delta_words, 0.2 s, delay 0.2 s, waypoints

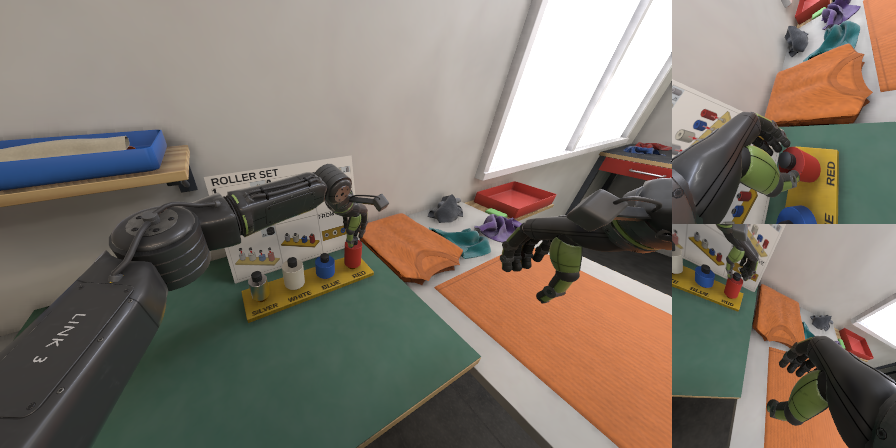R 300 265 267, 0 100 -1, -8 1 100, 49, tips 14 15 124, 21 79 125, 4 79 125, -13 80 122, -28 81 110. L 53 373 532, 0 100 1, -47 1 -88, 36, tips 15 -22 125, 21 -72 125, 4 -72 125, -13 -73 121, -28 -74 110. Base. Head 0 32. Camera 495, 0 52 85, 100 0 0

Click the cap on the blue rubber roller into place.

R right 0 close 1t500500500i500500500m500500500r500499500l500500500 L down 3 tipaway 0 close 7t500494499i500505500m500504500r500504500l500504500 B500500500 E501500
